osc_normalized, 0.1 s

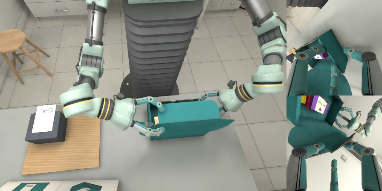R 556 -76 220, 15 89 -43, 1 44 90, 60, tips 0 -38 146, 34 20 147, -32 19 146. L 485 161 76, 0 -48 -88, -1 88 -48, 58, tips 0 37 146, 32 -19 147, -32 -19 146. Base. Camera 708 -139 697, -46 5 -89, 10 100 1

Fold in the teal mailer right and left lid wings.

[0.004, -0.046, 0.009, -0.060, 0.018, -0.044, 0.15, 0.000, 0.000, 0.000, -0.002, -0.007, -0.003, 0.000, 0.000, 0.000, 0.000, 0.000, 0.000, 0.000, 0.000, 0.000, 0.21, 0.000, 0.000, 0.000, 0.000, 0.000, 0.000, 0.000, 0.000, 0.000, 0.000, 0.000, 0.000]
